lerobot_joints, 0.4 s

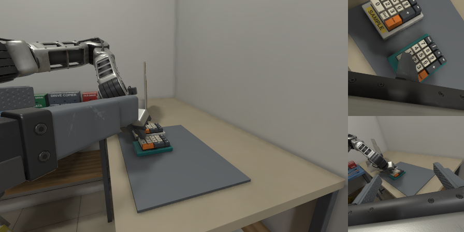R joints 15 19 16 138 -92 80 -21, 373 -128 265, 45 89 -7, 89 -45 0, 110. L joints 105 53 -123 126 -121 93 137, 403 307 55, 30 51 -81, 87 -49 2, 0. Torso joints 337. Camera 449 -287 299, 10 95 -28, 99 -10 2
{"right_j1.pos": 15.5, "right_j2.pos": 18.5, "right_j3.pos": 15.9, "right_j4.pos": 137.7, "right_j5.pos": -92.1, "right_j6.pos": 79.7, "right_j7.pos": -20.8, "right_grip.pos": 100, "left_j1.pos": 105.2, "left_j2.pos": 52.7, "left_j3.pos": -122.5, "left_j4.pos": 126.2, "left_j5.pos": -120.9, "left_j6.pos": 93.4, "left_j7.pos": 137.2, "left_grip.pos": 0, "t1.pos": 337.2}

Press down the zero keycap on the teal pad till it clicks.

{"right_j1.pos": 15.9, "right_j2.pos": 18.7, "right_j3.pos": 15.8, "right_j4.pos": 137.7, "right_j5.pos": -92.1, "right_j6.pos": 79.8, "right_j7.pos": -20.4, "right_grip.pos": 100, "left_j1.pos": 105.9, "left_j2.pos": 54.1, "left_j3.pos": -120.5, "left_j4.pos": 125.9, "left_j5.pos": -117.9, "left_j6.pos": 93.7, "left_j7.pos": 134.1, "left_grip.pos": 0, "t1.pos": 336.7}
